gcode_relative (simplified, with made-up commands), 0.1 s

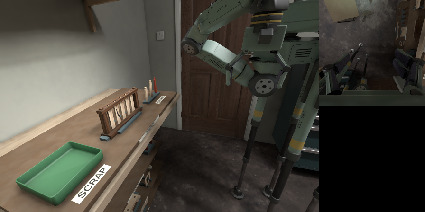R 423 245 223, 3 2 -100, 88 -48 2, 110. Camera 686 659 370, 2 -90 -43, -100 2 -7

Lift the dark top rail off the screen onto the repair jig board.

G91 G1 X9.9 Y-3.6 Z0.5 A1.2 B0.8 C-10.1 S70.2
